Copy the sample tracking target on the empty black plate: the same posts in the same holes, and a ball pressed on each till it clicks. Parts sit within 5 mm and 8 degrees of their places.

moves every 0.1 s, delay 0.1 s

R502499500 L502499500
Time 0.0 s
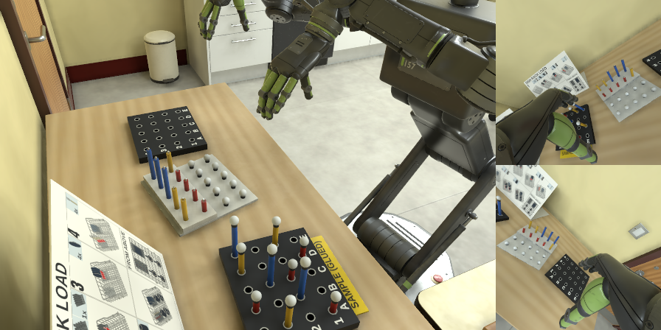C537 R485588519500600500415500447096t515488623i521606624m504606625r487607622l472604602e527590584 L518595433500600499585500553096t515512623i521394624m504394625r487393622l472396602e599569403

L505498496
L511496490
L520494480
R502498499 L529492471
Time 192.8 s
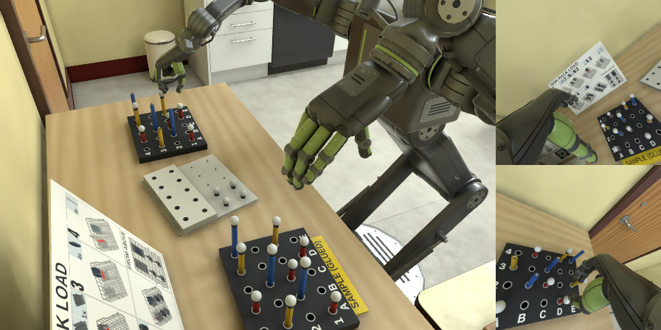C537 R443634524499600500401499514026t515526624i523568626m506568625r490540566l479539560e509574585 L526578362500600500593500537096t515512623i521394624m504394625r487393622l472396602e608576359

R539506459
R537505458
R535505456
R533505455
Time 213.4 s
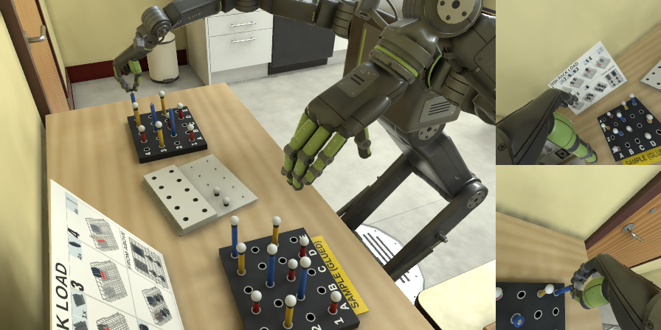C537 R409634529500600500401500514005t515536624i524556625m507557625r490543556l478542551e498577567 L526578362500600500593500537096t515512623i521394624m504394625r487393622l472396602e608576359

R500502500
R501502501
R501501501
R501501501
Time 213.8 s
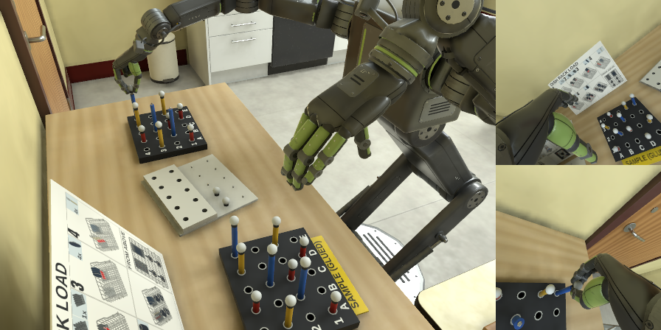C537 R409635529500600500401500514005t515536624i524556625m507557625r490543556l478542551e498577567 L526578362500600500593500537096t515512623i521394624m504394625r487393622l472396602e608576359

R501501501
R501501501
hold
hold
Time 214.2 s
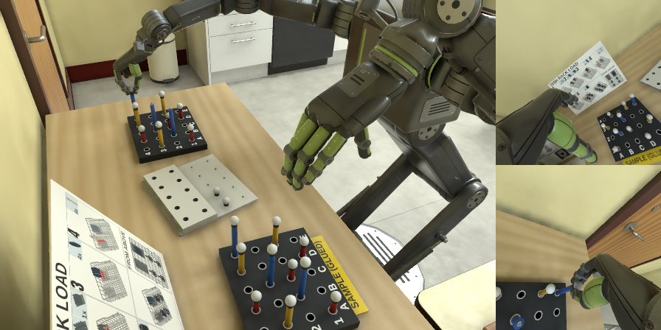C537 R409636529500600500401500513005t515536624i524556625m507557625r490543556l478542551e498578567 L526578362500600500593500537096t515512623i521394624m504394625r487393622l472396602e608576359

R501500500t500505499i500498499m499496498
Rt500502500i500499500m500499500
R502500500t500499500i500501500m500501500
Rt500497500i500504500m501504500
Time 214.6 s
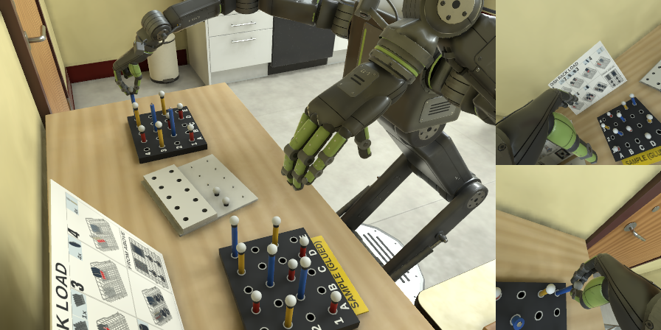C537 R409636529500600500401500514007t515535624i524556625m506557625r490543556l478542551e498578567 L526578362500600500593500537096t515512623i521394624m504394625r487393622l472396602e608576359

R502498499t500495500i500506500m500506500
R502495499t500491500i500511500m500511500r500499502l501498502
R502490499t500494500i500508500m500508500r500498506l500499503
R501487500t500496500m500504500r500499504l501498506
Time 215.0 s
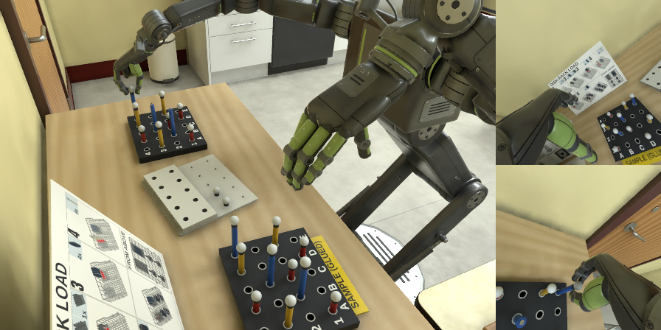C537 R409635528500600500401500514021t515529624i524564625m506565625r490542557l478541552e498578567 L526578362500600500593500537096t515512623i521394624m504394625r487393622l472396602e608576359

R501488501r500499503l500499503
R500490501r500500502l501498503
R500493501l501499503
Rr500500502l500500503
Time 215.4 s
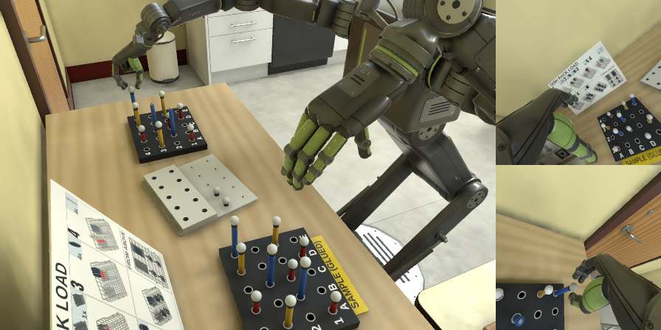C537 R409631528500600500401500514025t515527624i524567625m507567625r490541562l479539557e498576567 L526578362500600500593500537096t515512623i521394624m504394625r487393622l472396602e608576359

Rr500500502l500500502
Rr500500502
Rt500505500i500496500m500495500r500499503
R501498501l500500501
Rm500495500
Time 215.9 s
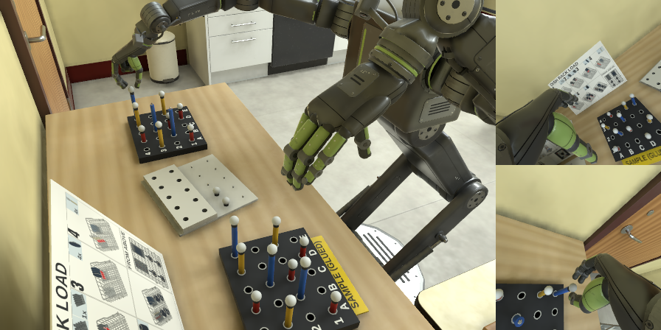C537 R409631528500600500401500514022t515529624i524565625m507565625r490540565l479539559e498576567 L526578362500600500593500537096t515512623i521394624m504394625r487393622l472396602e608576359

R501498501t500504500i500496500m500495500
R501498500t500504500i500496500m500495500
Rm500495500
R501499500t500504500i500496500
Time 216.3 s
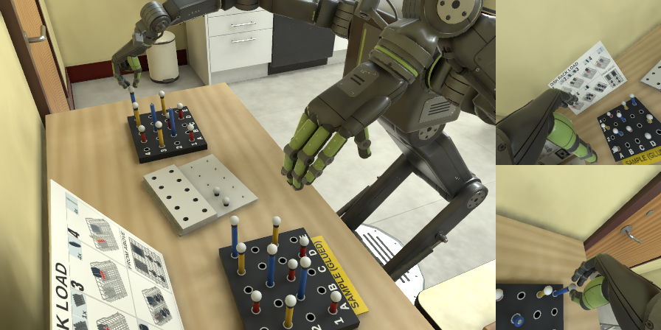C537 R409630528500600500401500514010t515534624i524560625m507558625r490540566l478539560e498576567 L526578362500600500593500537096t515512623i521394624m504394625r487393622l472396602e608576359

R501501501t500504500i500496500m500498500
R501503501t500503499i499499500m500498499r500500499l501500499
R501504501t501510497i499496499m499494498r500500498l501501498
R501505500t500502500i500499500m500499500r500500499l501500500
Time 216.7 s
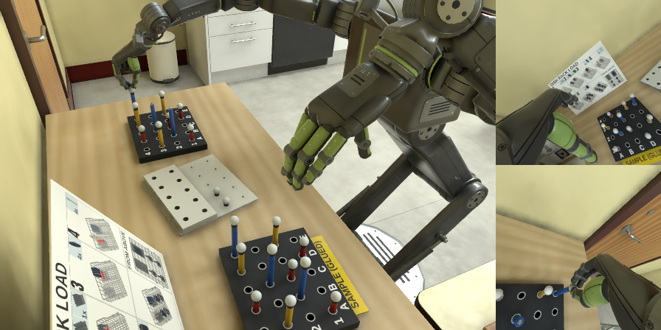C537 R409631528500600500401500513004t515538624i523557625m506556625r490540565l479539559e498576567 L526578362500600500593500537096t515512623i521394624m504394625r487393622l472396602e608576359

R502507501t501506498i500497499m500497499r500500499l500500499
R502508501r500501498l500500498
R501508501r500500497
Rl500500498
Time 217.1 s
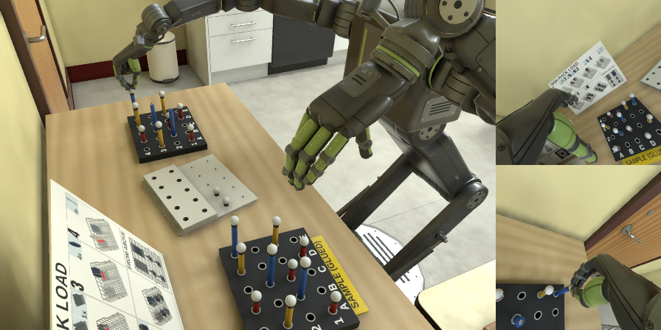C537 R409632528499600500401499513001t516539623i523555624m507556625r490540564l479539558e498576567 L526578361500600500593500537096t515512623i521394624m504394625r487393622l472396602e608576359

Rr500501498l500501498
hold
R502506502t499504499
R502498502t499500500i500503501m500500499r500500501l500500501
R503490501t499493501i500508501m500507500r499500502l500500502
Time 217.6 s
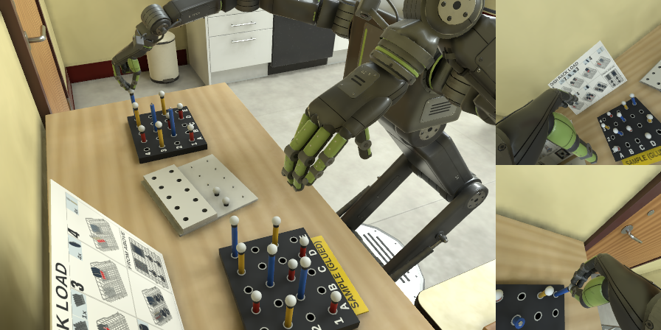C537 R409632528499600500401499513001t516539623i523555624m507556625r490541561l479540555e498577567 L526578361500600500593500537096t515512623i521394624m504394625r487393622l472396602e608576359

R505484496t499488501i500512501m500511500
R510483489t499488501r500500502l500500502
R519489478r500500502
R527496467r500500502
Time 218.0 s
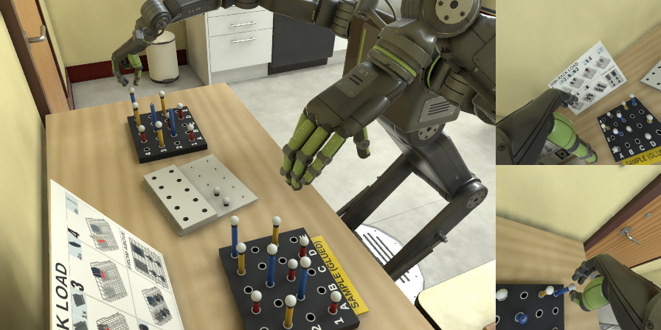C537 R411627526500600500401500514021t515529624i523565625m507566625r490541563l478540557e499574568 L526578362500600500593500537096t515512623i521394624m504394625r487393622l472396602e608576359

R531502461l500500501
R532505459r500499501e497492488
R533506459r500499501
R534507458l501499501
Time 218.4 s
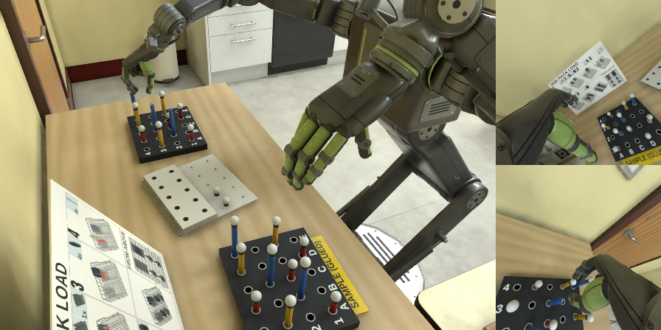C537 R425628508499600500401499514026t515526624i523567625m507567625r490541565l478540559e498570564 L526578362500600500593500537096t515512623i521394624m504394625r487393622l472396602e608576359

R534507459
R534507459
R533507459
R533508459
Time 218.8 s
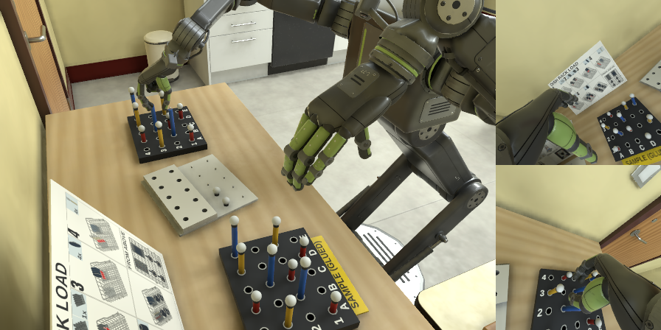C537 R439631490499600500401499514026t515526624i523567625m507567625r490540566l479539560e496570555 L526578361500600500593500537096t515512623i521394624m504394625r487393622l472396602e608576359

R533508459
R534507459
R533507460500500499500
R533507460
